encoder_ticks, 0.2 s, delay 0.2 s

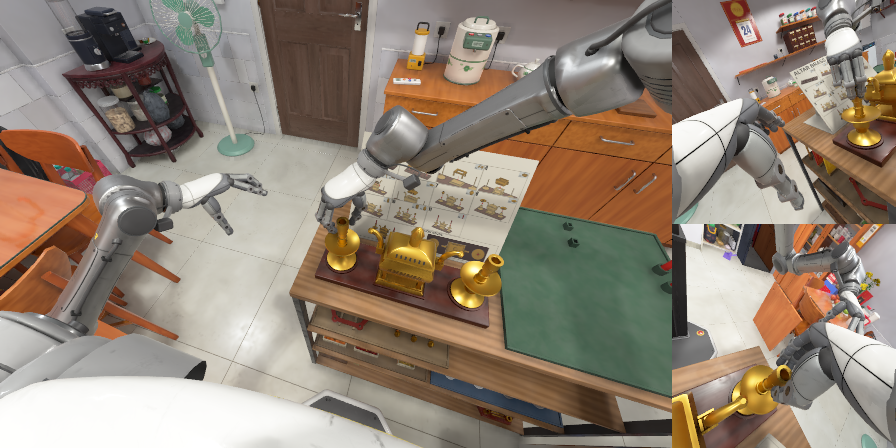R joints 110 22 -128 89 5 36 70, 502 128 177, 1 0 -100, -57 82 0, 31, tips 15 27 134, 26 74 135, 7 74 136, -11 44 71. L joints -13 40 19 138 68 -64 3, 469 362 177, 25 -38 -89, -88 30 -37, 104, tips 9 10 133, 25 -112 135, 6 -113 135, -11 -113 131. Torso joints 798. Base. Camera 128 25 652, 60 19 -78, 30 -95 0
3304,2294,590,3064,2104,2459,2842,31,15,27,134,26,74,135,7,74,136,-11,44,71,1905,2505,2262,3613,2824,1318,2081,104,9,10,133,25,-112,135,6,-113,135,-11,-113,131,798,0,0,2048

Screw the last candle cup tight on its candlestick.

3249,2147,653,2747,1864,2940,2553,31,15,27,134,26,74,135,7,74,135,-11,44,70,1904,2504,2262,3613,2823,1318,2081,104,9,10,133,25,-112,135,6,-113,135,-11,-113,131,799,0,0,2048
